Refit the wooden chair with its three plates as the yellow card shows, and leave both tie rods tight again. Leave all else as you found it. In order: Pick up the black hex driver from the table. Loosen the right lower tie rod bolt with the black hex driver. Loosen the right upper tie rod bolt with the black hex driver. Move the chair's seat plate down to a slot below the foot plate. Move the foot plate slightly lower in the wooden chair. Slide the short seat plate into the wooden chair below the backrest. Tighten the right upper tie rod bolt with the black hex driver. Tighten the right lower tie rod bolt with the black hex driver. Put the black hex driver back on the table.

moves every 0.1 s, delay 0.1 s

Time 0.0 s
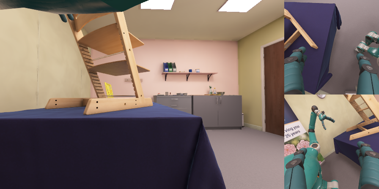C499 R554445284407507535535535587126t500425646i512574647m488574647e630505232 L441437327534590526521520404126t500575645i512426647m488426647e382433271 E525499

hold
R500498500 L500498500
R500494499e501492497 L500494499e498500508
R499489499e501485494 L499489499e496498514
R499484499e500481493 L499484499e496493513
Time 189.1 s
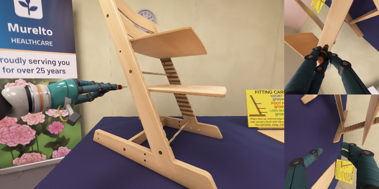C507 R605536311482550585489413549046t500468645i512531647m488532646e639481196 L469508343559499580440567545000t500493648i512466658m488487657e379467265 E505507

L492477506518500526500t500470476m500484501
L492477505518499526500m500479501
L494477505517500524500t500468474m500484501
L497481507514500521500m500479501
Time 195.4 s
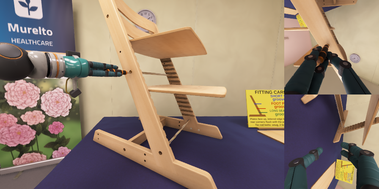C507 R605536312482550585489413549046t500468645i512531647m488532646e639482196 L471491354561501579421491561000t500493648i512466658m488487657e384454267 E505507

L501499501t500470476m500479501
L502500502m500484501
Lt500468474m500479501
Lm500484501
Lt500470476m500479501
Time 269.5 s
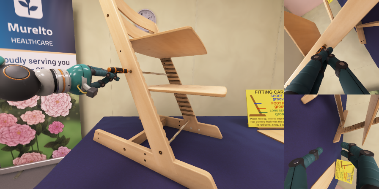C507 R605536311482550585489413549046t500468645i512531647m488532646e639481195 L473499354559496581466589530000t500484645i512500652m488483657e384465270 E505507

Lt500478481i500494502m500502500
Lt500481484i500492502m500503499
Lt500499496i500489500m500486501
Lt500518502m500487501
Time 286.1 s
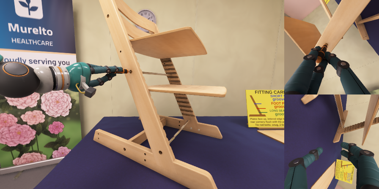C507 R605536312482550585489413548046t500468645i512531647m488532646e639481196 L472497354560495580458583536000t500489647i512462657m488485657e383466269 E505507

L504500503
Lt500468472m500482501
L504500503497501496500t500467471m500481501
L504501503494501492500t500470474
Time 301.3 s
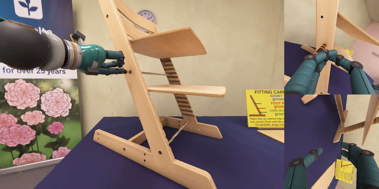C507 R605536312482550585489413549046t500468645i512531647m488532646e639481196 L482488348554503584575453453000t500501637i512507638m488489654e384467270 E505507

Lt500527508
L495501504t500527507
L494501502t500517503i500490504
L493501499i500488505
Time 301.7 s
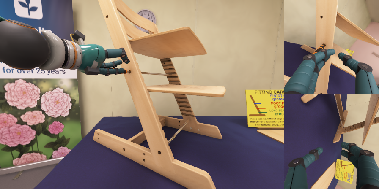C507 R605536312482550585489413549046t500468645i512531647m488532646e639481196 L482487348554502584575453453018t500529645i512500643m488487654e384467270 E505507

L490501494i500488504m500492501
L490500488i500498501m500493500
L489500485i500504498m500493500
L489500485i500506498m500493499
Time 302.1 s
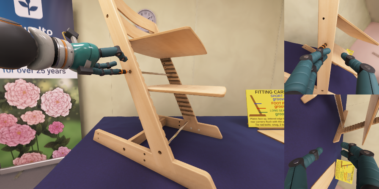C507 R605536312482550585489413548046t500468645i512531647m488532646e639481196 L479487344554502584575453453031t500533646i512490646m488480655e381467267 E505507

L490500486m500494499
L492500489m500496499
L495500492
L498500496
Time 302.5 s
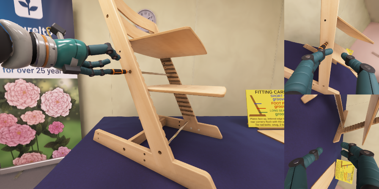C507 R605536312482550585489413549046t500468645i512531647m488532646e639481196 L475487339554502584575453453032t500534646i512495645m488474654e377466262 E505507

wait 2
Lm500499500
Lt500506502i500491504m500492501
Lt500520504i500473507m500477500
Lt500530503i500455507m500468498
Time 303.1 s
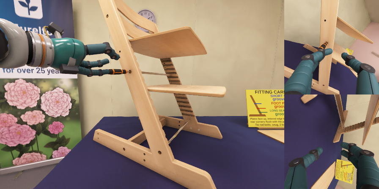C507 R605536312482550585489413549046t500468645i512531647m488532646e639481196 L474487338554502584575453453039t500536647i512492646m488470654e376465261 E505507

Lt500535498i500442500m500464494
Lt500524496i500462498m500475494
Li500474495m500482494
Lt500506498i500486495m500490496
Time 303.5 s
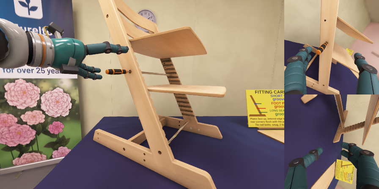C507 R605536312482550585489413549046t500468645i512531647m488532646e639481196 L474487338554502584575453453119t500572647i512438650m488434650e376465261 E505507

Lt500502500i500490497
Lt500502500
Lt500496500i500503499m500502499
Lt500493501i500506500m500507501
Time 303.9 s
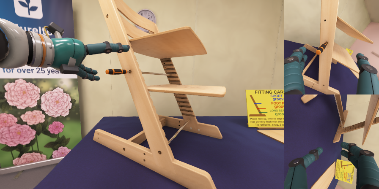C507 R605536312482550585489413549046t500468645i512531647m488532646e639481196 L474487338554502584575453453126t500575646i512426647m488427647e376465261 E505507

Lt500475507i500506501m500508502
Lt500467507i500509501m500510502
Lt500467505i500509501m500509501
Lt500467501i500508500m500507500
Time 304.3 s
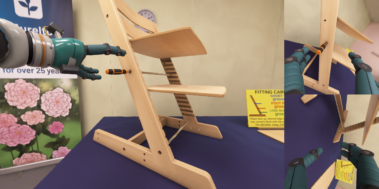C507 R605536312482550585489413549046t500468645i512531647m488532646e639481196 L474487338554502584575453453096t500549653i512436648m488436649e376465261 E505507

Lt500474498i500508499m500507499
Lt500479497i500508499m500507499
Lt500485496i500507499m500507499
Lt500488494m500508498
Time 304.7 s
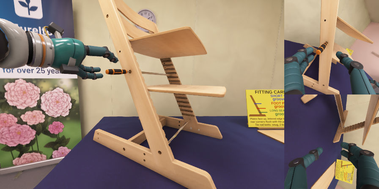C507 R605536312482550585489413549046t500468645i512531647m488532646e639481196 L474487338554502584575453453055t500518651i512446647m488446648e376465261 E505507

Lt500489493m500506499
hold
hold
L499502500502500503500
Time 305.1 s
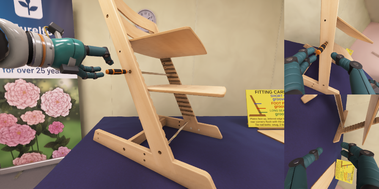C507 R605536312482550585489413549046t500468645i512531647m488532646e639481196 L474487338554502584575453453039t500506644i512449647m488452647e376465261 E505507

L499503500505500506500
L499505501509500512500
L499507501512500518500
L499508501515499522500e504496504
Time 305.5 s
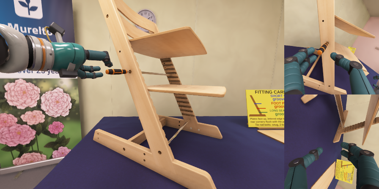C507 R605536311482550585489413549046t500468645i512531647m488532646e639481196 L474489338554501584580468449038t500505644i512449647m488452647e376466262 E505507

L499509501518499525500e505496505
L499508501519500527500
L499508501518500527500
L498507502518500527500
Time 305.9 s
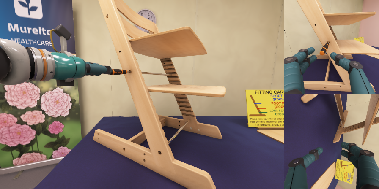C507 R605536311482550585489413549046t500468645i512531647m488532646e639481196 L473493339553499585584515448038t500505644i512449647m488452647e378465263 E505507

L498506502518500527500
L498506501518500526500
L497505502518500526500
L496505503519500527500
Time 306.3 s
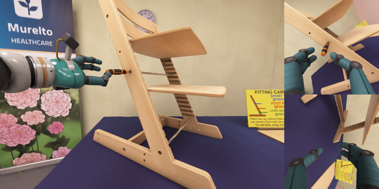C507 R605536312482550585489413549046t500468645i512531647m488532646e639481196 L473495339554497584569559458038t500505644i512449647m488452647e379464264 E505507

L496504503519500527500e503493502
L496504503518500526500e503492502
L496503503518500527500e502493500
L495502503518500527500e501494499
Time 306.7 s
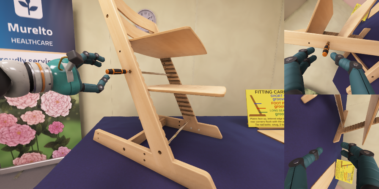C507 R605536312482550585489413549046t500468645i512531647m488532646e639481196 L471497341556495583538590480038t500505644i512449647m488452647e380461265 E505507

L495501503519500526500e501493499
L495502504518500526500
L495498504518500527500
L495500503518500527500
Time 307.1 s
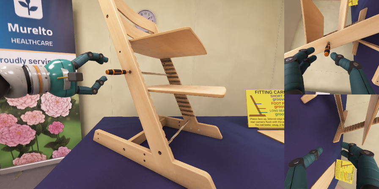C507 R605536311482550585489413549046t500468645i512531647m488532646e639481196 L469498342558495581498600508038t500505644i512449647m488452647e381459265 E505507

L495498503519500527500
L495497504519500527500
L495496504518500526500
L496497503518500526500e503488499
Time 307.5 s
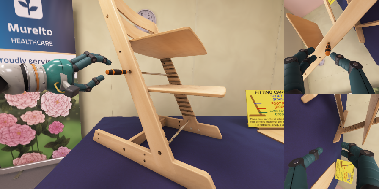C507 R605536312482550585489413549046t500468645i512531647m488532646e639482196 L467497344560496580459585535038t500505644i512449647m488452647e381456264 E505507

L496496502519500527500
L497495502519500527500e500493497
L497494502518499526500e497497495
L498495501518499526500e498496496
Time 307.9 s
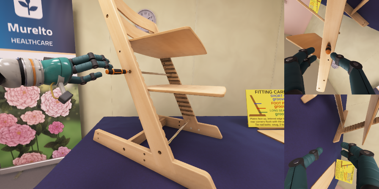C507 R605536312482550585489413549046t500468645i512531647m488532646e639481196 L465495345561498579432549554038t500505644i512449647m488452647e382451263 E505507

L498494501518500526500e497497495
L499494501517500524500e498497496
L499494501514500520500
L500497500510500514500
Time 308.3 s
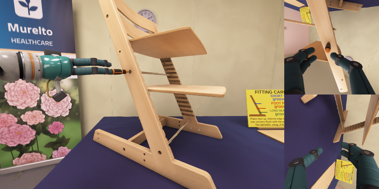C507 R605536312482550585489413549046t500468645i512531647m488532646e639481196 L464492345561500579421506561038t500505644i512449647m488452647e380450261 E505507

L500499500506500509500
L500499500503500505500e499501499
hold
hold
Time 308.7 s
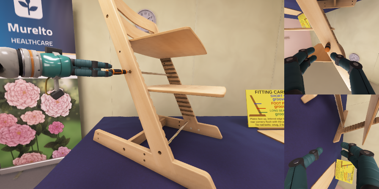C507 R605536312482550585489413549046t500468645i512531647m488532646e639481196 L464492345561501579421491561038t500505644i512449647m488452647e381449260 E505507

hold
L499500503501501499500
L499501507502503498500
L500502511502504498500
L502502514502503498500
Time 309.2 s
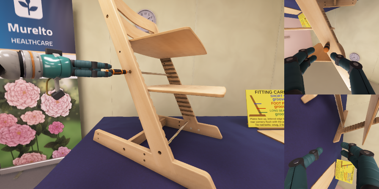C507 R605536311482550585489413549046t500468645i512531647m488532646e639481196 L464492347563499578422492563038t500505644i512449647m488452647e380450261 E505507

L506500516502502499500
L510499517502502499500
L511500514
L510500510
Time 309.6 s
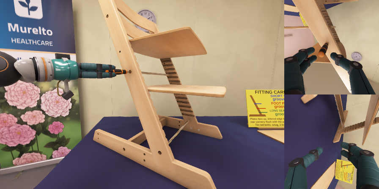C507 R605536312482550585489413549046t500468645i512531647m488532646e639481196 L466492353566495575425491565038t500505644i512449647m488452647e384453266 E505507

L507499506
L504499503
hold
L500500501
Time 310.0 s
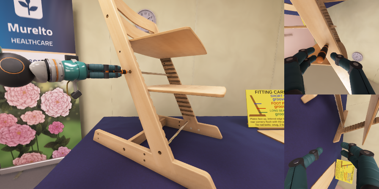C507 R605536312482550585489413549046t500468645i512531647m488532646e639481196 L470492356566495575425491566038t500505644i512449647m488452647e387453269 E505507

hold
hold
Li500501500
Lt500493500i500505503m500505503
Lt500477498i500519508m500516507
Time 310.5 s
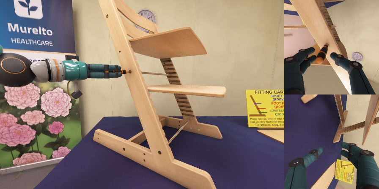C507 R605536312482550585489413549046t500468645i512531647m488532646e639481196 L470492357566495575425491565038t500505644i512449647m488452647e387453269 E505507

Lt500463492i500530509m500529509
Lt500461486i500533506m500531506
Lt500472486m500525502
Lt500476485i500530500m500518500
